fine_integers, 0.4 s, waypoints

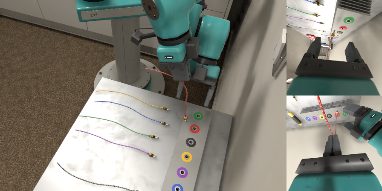R 828 60 281, 23 23 -95, -87 49 -9, 1. L 806 120 142, 58 -33 -74, 49 87 -1, 71. Camera 1203 -96 739, -58 10 -81, 16 99 1
82797,6014,28120,-14365,24246,1140,140,80556,11951,14239,6083,23439,-2407,7100

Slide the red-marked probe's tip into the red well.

82797,6013,28125,-14326,24214,1158,312,80589,11946,14224,6080,23439,-2407,7100
